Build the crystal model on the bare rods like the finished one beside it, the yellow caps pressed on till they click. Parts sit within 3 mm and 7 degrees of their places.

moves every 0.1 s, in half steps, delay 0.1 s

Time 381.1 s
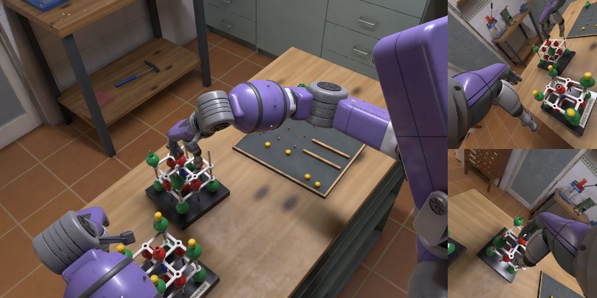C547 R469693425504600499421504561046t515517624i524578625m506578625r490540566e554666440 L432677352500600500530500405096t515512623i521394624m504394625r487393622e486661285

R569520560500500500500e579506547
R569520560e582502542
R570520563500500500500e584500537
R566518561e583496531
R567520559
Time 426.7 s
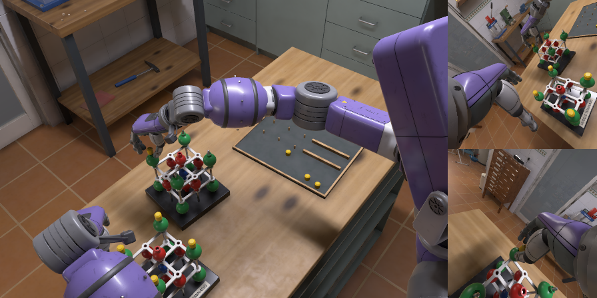C547 R438696433489599498408491538028t515525624i524568625m506569626r490541566e539659428 L432677352500600500530500405096t515512623i521394624m504394625r487393622e486661285

R489492477479500497500
R498498472479500503500
R514508471479500506500
R524516478485500504500
R523516489
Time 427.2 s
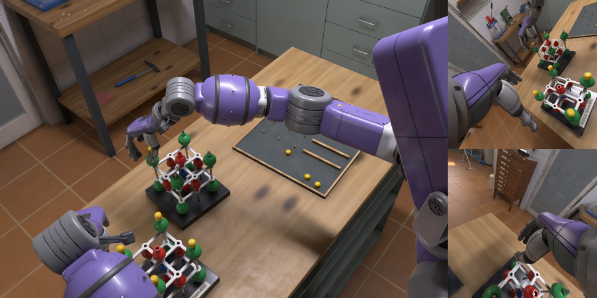C547 R438696426491597480408499539028t515525624i524568625m506569626r490541566e540661429 L432677352500600500530500405096t515512623i521394624m504394625r487393622e486661285

R516516494
R507514499498500499500e507502508
R502516501
R500520500
R500528500
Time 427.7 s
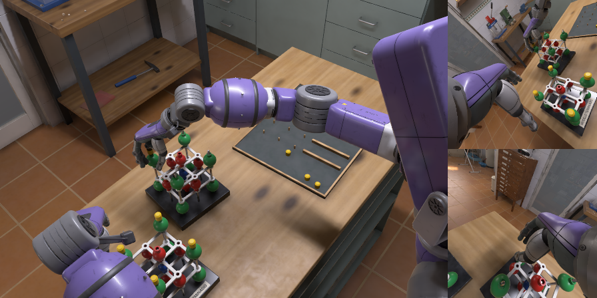C547 R441700425490597477408500539028t515525624i524568625m506569626r490541566e543663431 L432677352500600500530500405096t515512623i521394624m504394625r487393622e486661285

R500534500
R501538498r500500501
hold
hold
hold
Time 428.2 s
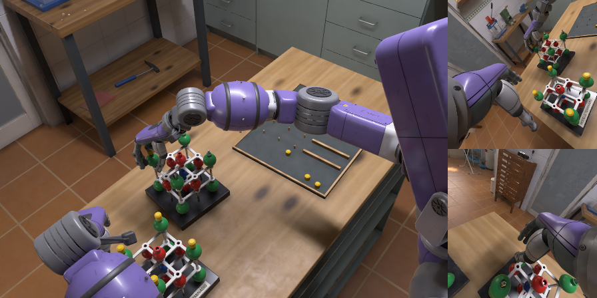C547 R441701425488597480408497538028t515525624i524568625m506569626r490540566e543664431 L432677352500600500530500405096t515512623i521394624m504394625r487393622e486661285

Rr501500501
R502522501
R502502501
R502488501
R500484500
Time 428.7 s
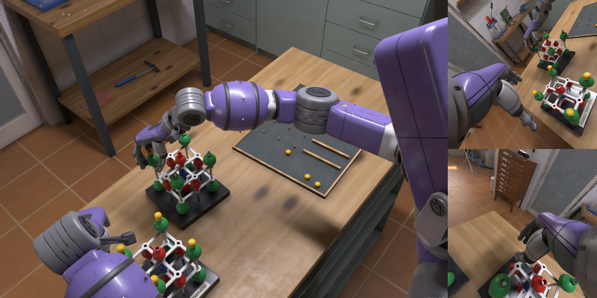C547 R441700425490597479408499538028t515525624i524568625m506569626r491540566e543663431 L432677352500600500530500405096t515512623i521394624m504394625r487393622e486661285

R497480501
R490482502
R481482506503500499500r499500500
R473484518512500497500
R479490525520500496500
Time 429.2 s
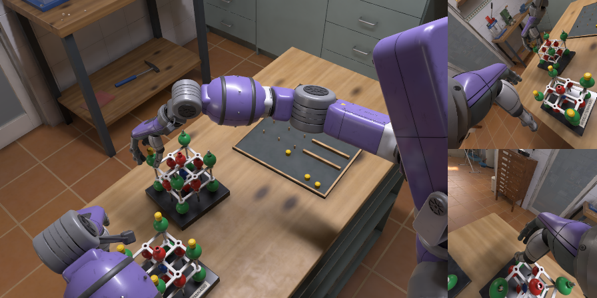C547 R438696426491597479408500538028t515525624i524568625m506569626r490540566e538659427 L432677352500600500530500405096t515512623i521394624m504394625r487393622e486661285

R495500529522500495500
R509508531522500495500
R516508530524500496500
R515506520520500496500
R507504508
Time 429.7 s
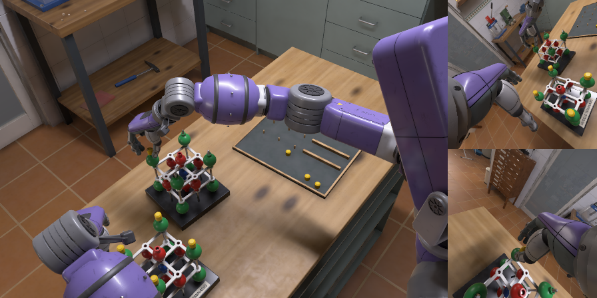C547 R439696434495600500407496538028t515525624i524568625m506569626r490540566e538658427 L432677352500600500530500405096t515512623i521394624m504394625r487393622e486661285

R502502501
hold
hold
Rt500505500i500495500m501494500
hold
Rt500505500i500495500m500494500
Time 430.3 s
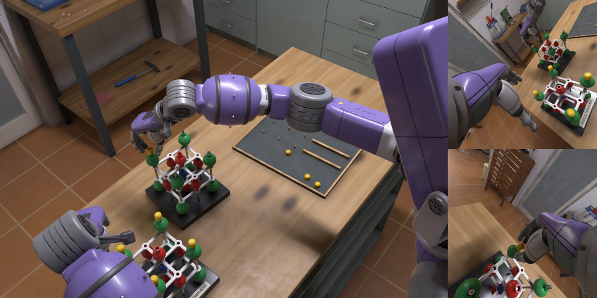C547 R439696435496600502407496538023t515528624i524566626m506566626r490540566e539658427 L432677352500600500530500405096t515512623i521394624m504394625r487393622e486661285

Rt500505500i500494500m500494500
Rt500504500i500495500m500494500
Rt500505500i500494500m500494500
Rt500505500i500494500m500499499
Rt500502499i500498499m500497498
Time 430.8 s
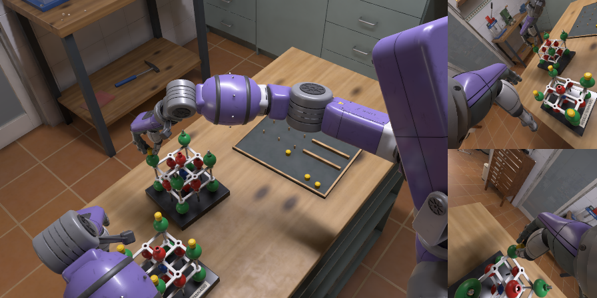C547 R439696435496600502407495538010t515534625i524558626m507559627r490540566e539658427 L432677352500600500530500405096t515512623i521394624m504394625r487393622e486661285

Rt501505498i499498498m500495497r500501498
Rt501504498r500500497
R501498498m499495498
R501494498r500500497
R500492500
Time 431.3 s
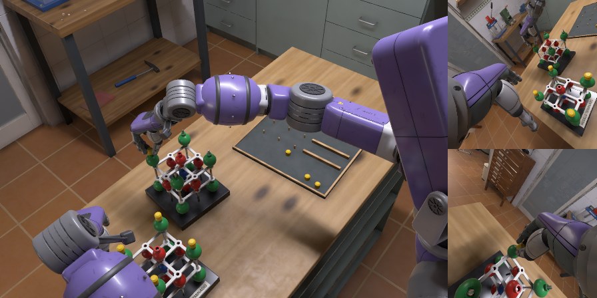C547 R439696435496600502407496538009t515534624i524558625m506559626r490540564e539658427 L432677352500600500530500405096t515512623i521394624m504394625r487393622e486661285

hold
Rt500504499r500501498
hold
hold
R501496498t500502500i500499500m500498500
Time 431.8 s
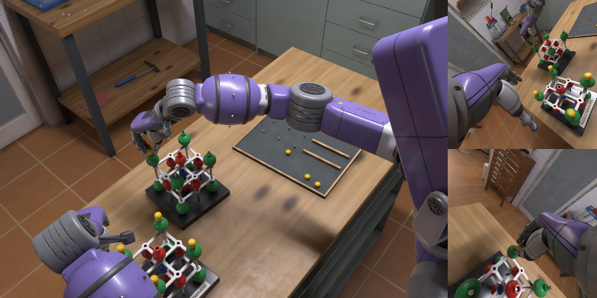C547 R439696435496600502407496538009t515534624i523558625m506559626r490541560e538658427 L432677352500600500530500405096t515512623i521394624m504394625r487393622e486661285

Rt500501500i500501500m500501500r500499501
Rt500499500
Rt500498500i500502500m500501499
Rt500497500i500502500m500502500
R500500500t500497500i500503500m500503500
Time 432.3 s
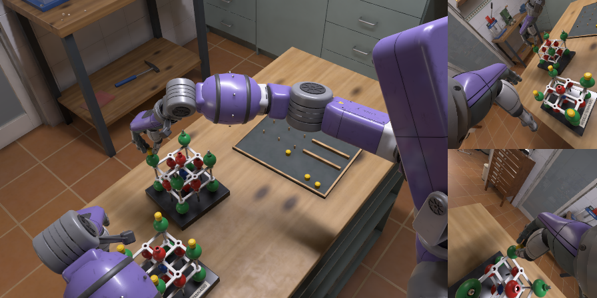C547 R439695435496600502407495538014t515532624i524560625m506561626r490540561e539658427 L432677352500600500530500405096t515512623i521394624m504394625r487393622e486661285

Rt500496500i500505500m500506500r500500502
Ri500505500m500505499r500500503
Rm500503499r500500504
Rt500499500
hold
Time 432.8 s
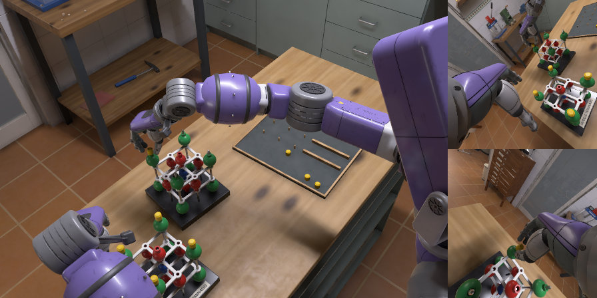C547 R439695435496600502407496538023t515528624i524566625m506567625r490540566e538657427 L432677352500600500530500405096t515512623i521394624m504394625r487393622e486661285

Rm500499500
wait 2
R502484501t500498500i500502500m500502500
R509468504e506478510
R531456510
R557458521
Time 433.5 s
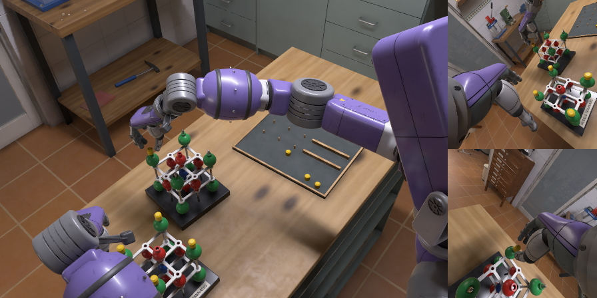C547 R442690436496600502407495538027t515526624i524568625m506568625r490540566e541654430 L432677352500600500530500405096t515512623i521394624m504394625r487393622e486661285

R581476530
R594502535
R601520536
R601530536
R595538533
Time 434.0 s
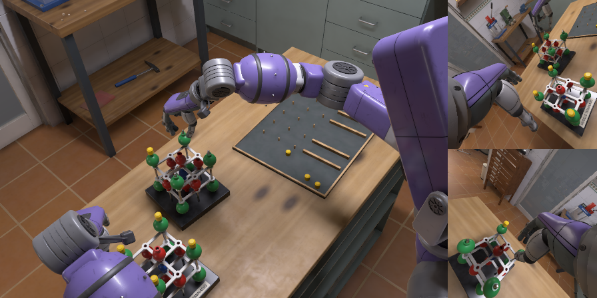C547 R466690444495600502408495538027t515526624i524568625m506568625r490540566e564658447 L432677352500600500530500405096t515512623i521394624m504394625r487393622e486661285

R592542534e593508537
R594546535
R593546532
R592546531
R592546534
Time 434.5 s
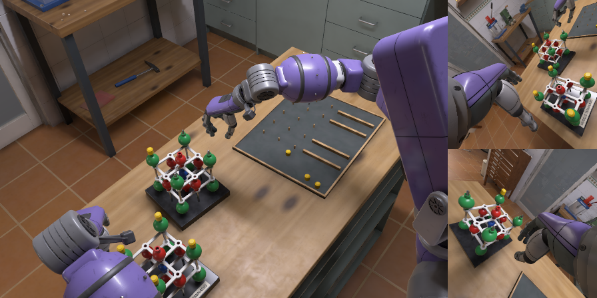C547 R493703454495600502408495538027t515526624i524568625m506568625r490540566e590660454 L432677352500600500530500405096t515512623i521394624m504394625r487393622e486661285

R591546533
R591546533
R592544531
R593546532
R593546532
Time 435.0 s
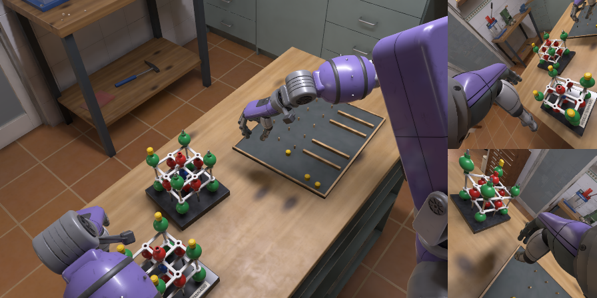C547 R517715462496600502408495538027t515526624i524568625m506568625r490540566e614656453 L432677352500600500530500405096t515512623i521394624m504394625r487393622e486661285

R591546533498498499500
R585544530
R575542528
R553540519501500498500
R527534509
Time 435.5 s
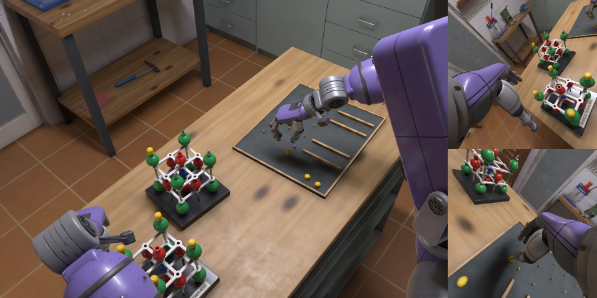C547 R536725468496600501407496537027t515526624i524568625m506568625r490540566e628649449 L432677352500600500530500405096t515512623i521394624m504394625r487393622e486661285

R507520504
R501506503
hold
R501500498
hold
hold
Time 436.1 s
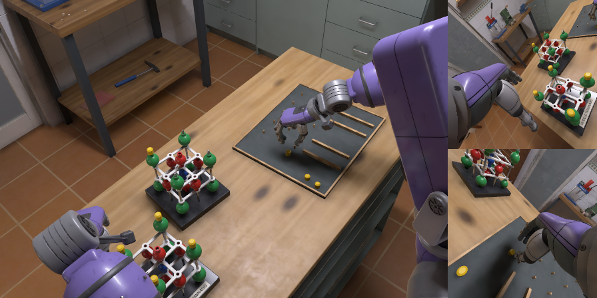C547 R537728469496600502407496537027t515526624i524568625m506568625r490540566e628649449 L432677352500600500530500405096t515512623i521394624m504394625r487393622e486661285

R497514501
R496528503
R499544502
R499550502
R500548500
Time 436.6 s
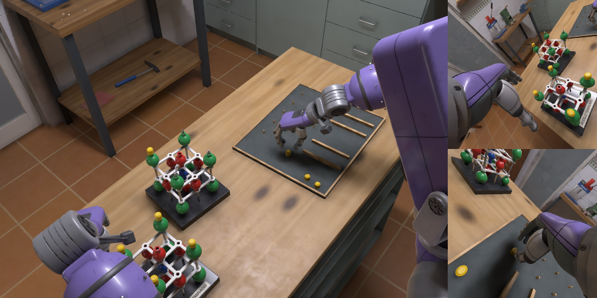C547 R536734469497600501407496537027t515526624i524568625m506568625r490540566e625652450 L432677352500600500530500405096t515512623i521394624m504394625r487393622e486661285

R500534500
R501516498
hold
R500500500
hold
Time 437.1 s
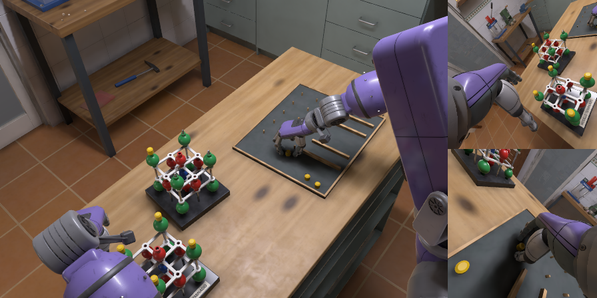C547 R536740469496600502407496537027t515526624i524568625m506568625r490540566e623654451 L432677352500600500530500405096t515512623i521394624m504394625r487393622e486661285

Rt501503500i500498500m500497500
Rt500506500i500496500m500495500
Ri500496500
Rt500505500i500496500m500495500
Rt500505500i500496500m500495500
Rt500505500i500496500m500495500
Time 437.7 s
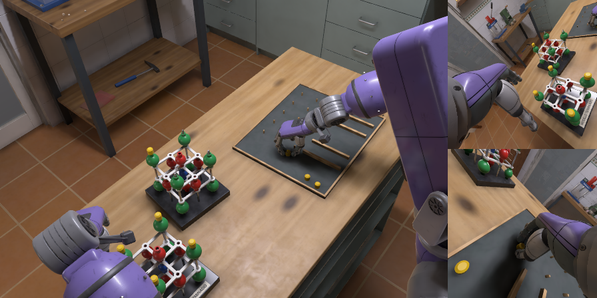C547 R536740469497600502407496537014t515532625i524562625m506561625r490540566e623654451 L432677352500600500530500405096t515512623i521394624m504394625r487393622e486661285

Rt500505500i500496500m500495500
Rt500500499i500495500m501500500
Rt500500499i500495500m500500499
Rt500503499i500500499m500498499
Rt501509498i499500499m500495498
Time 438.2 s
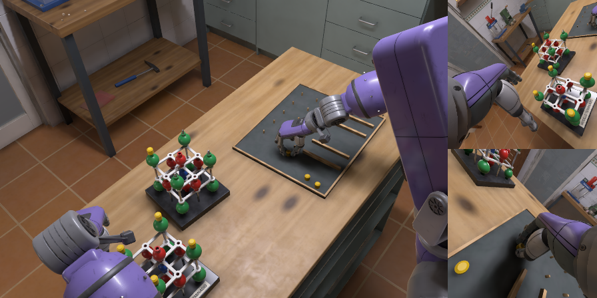C547 R536740469496600502407496537010t515533624i524557625m506560625r490540566e623654451 L432677352500600500530500405096t515512623i521394624m504394625r487393622e486661285

Rt501512497i499498499m500495498r500500497
R500498500
R500484500t500509498i499496499m499495498r500500497
R499464502m499494498r500500497
R496436498499500502500
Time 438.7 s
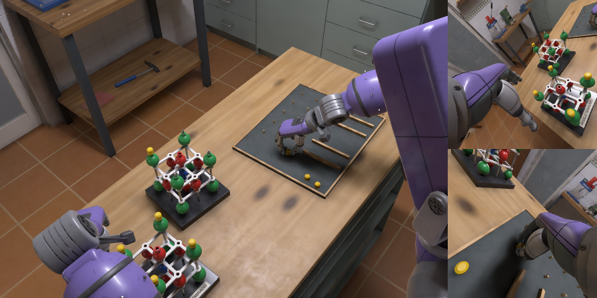C547 R536737469496600502407496537008t515535625i523559625m506559625r490540562e625652450 L432677352500600500530500405096t515512623i521394624m504394625r487393622e486661285

R490416493t501509497r500501497e527484491
R470414479500500500500t501510497i500496499r500501497
R447420463
R432434452t500510497r500501497
R423440447i499495498m500494497
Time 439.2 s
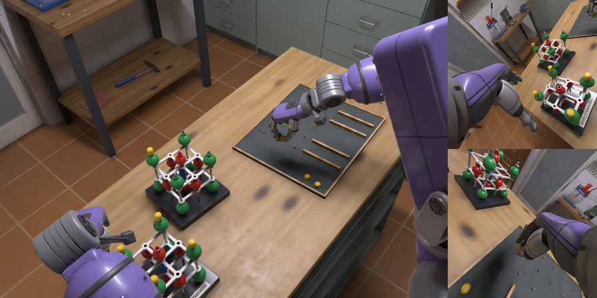C547 R526716462496600502407496537008t515536625i524558625m506559626r490542557e624652450 L432677352500600500530500405096t515512623i521394624m504394625r487393622e486661285

R423446447t500511496m500493497r500501498
R422446446t500512496r500501499
R421444444
R422446446500502500500
R422446446
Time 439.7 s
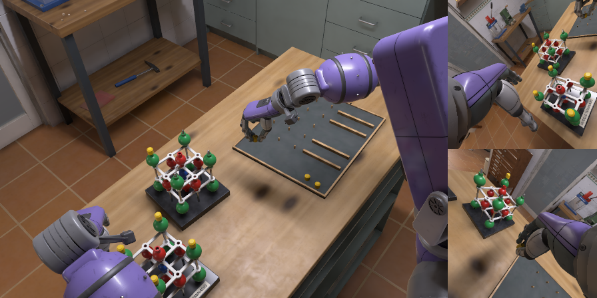C547 R506701448496600501407496537007t515536624i524558625m506559625r490543555e604658454 L432677352500600500530500405096t515512623i521394624m504394625r487393622e486661285

R422448444e404502500
R422450444
R421456444
R413464440
R412474439
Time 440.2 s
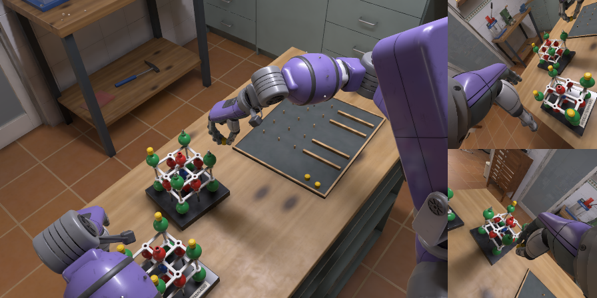C547 R484689433496600501407496538007t515536624i524558625m506559625r490543555e577658452 L432677352500600500530500405096t515512623i521394624m504394625r487393622e486661285

R411486437502502501500
R413496437
R414500438e413494451
R422504444
R447514463
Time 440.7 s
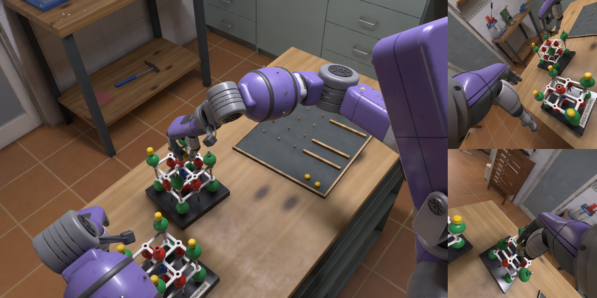C547 R461687417497600502408496539007t515536624i524558625m506559625r490543555e552657440 L432677352500600500530500405096t515512623i521394624m504394625r487393622e486661285

R472526480
R491520496
R498508499499500502500
hold
hold
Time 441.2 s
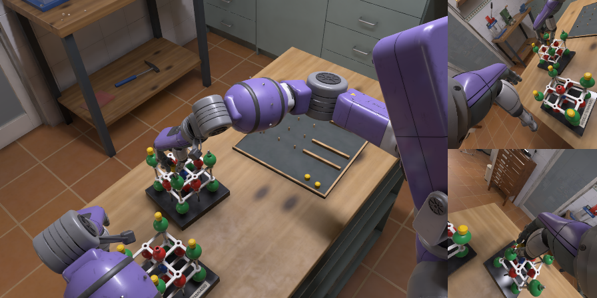C547 R458691414496600502408496539007t515536624i524558625m506559625r490543555e549659437 L432677352500600500530500405096t515512623i521394624m504394625r487393622e486661285

R502502501
R501506503499500497500
R501508503
R500510500499500497500
R500512500499500497500
R500514500
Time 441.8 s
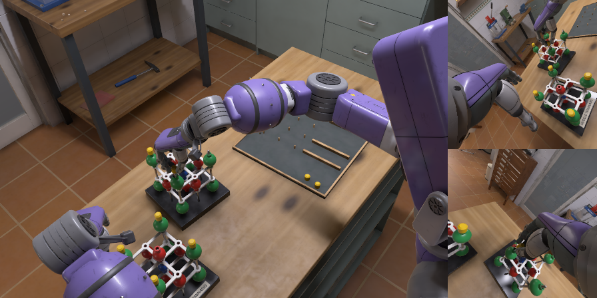C547 R458693414498600501408497539007t515536624i524558625m506559625r490543555e549659437 L432677352500600500530500405096t515512623i521394624m504394625r487393622e486661285

R500516500
R500518500t500511497m500492497
hold
hold
hold
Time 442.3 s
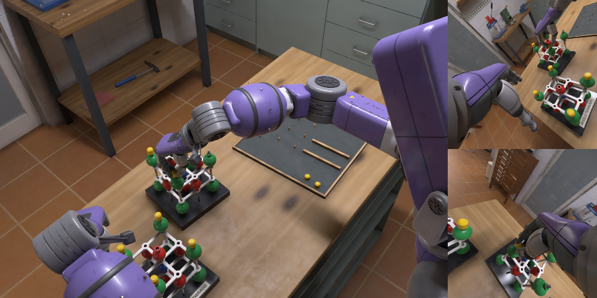C547 R458696414498600501408498539008t515535625i524558625m506559626r490543555e549661437 L432677352500600500530500405096t515512623i521394624m504394625r487393622e486661285

Rt500506498i500498499m500496498
Rt500501500i500501500m499500500
Rt500499500m500501500
Rt500498500i500502500m500502500
Rt500498500i500502500m500502500
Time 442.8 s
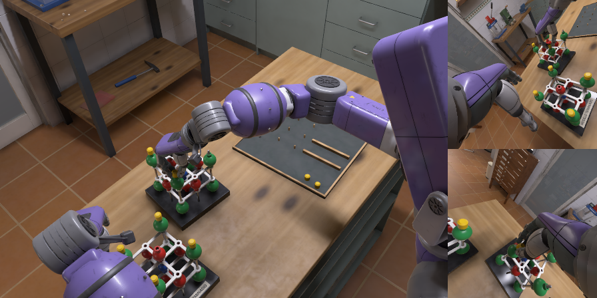C547 R458696414498600501408498539011t515534625i524559625m506560626r490543555e549661437 L432677352500600500530500405096t515512623i521394624m504394625r487393622e486661285

Rt500497500i500503500m500503500
Rt500492499i500508500m500507499r500498504
Rr500499505
Rt500495500r500499506
Rr500499506
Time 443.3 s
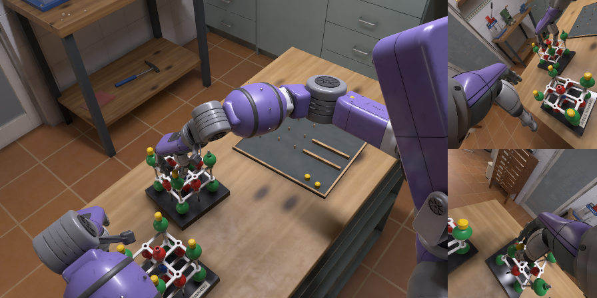C547 R458696414498600501408498539026t515526624i524567625m506567625r490542560e549661437 L432677352500600500530500405096t515512623i521394624m504394625r487393622e486661285

R496500494495500502500
R490498484488500507500r500499503
R485494475481500511500
R485492471479500507500r500500501
R497496470478500505500
